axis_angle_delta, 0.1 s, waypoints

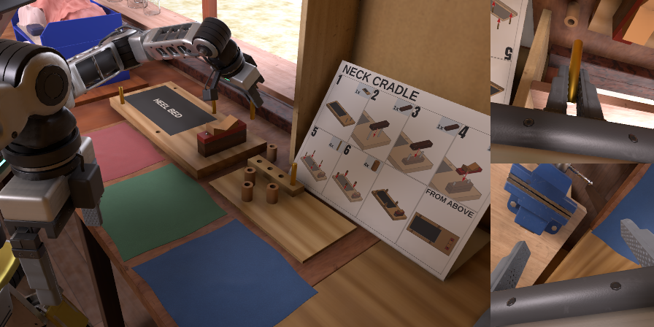R 302 -159 1156, 0 0 -100, 0 100 0, 110. L 475 430 1071, 40 41 -82, -71 70 0, 11. Base. Camera 520 -501 1517, -6 83 -56, 100 8 1

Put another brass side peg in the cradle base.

right position: 0.0 0.0 0.0
left position: -2.5 2.5 0.1; rotation: -0.01 -0.17 -0.99 2.3; gripper: 0.0
base: 0.0 0.0 0.0
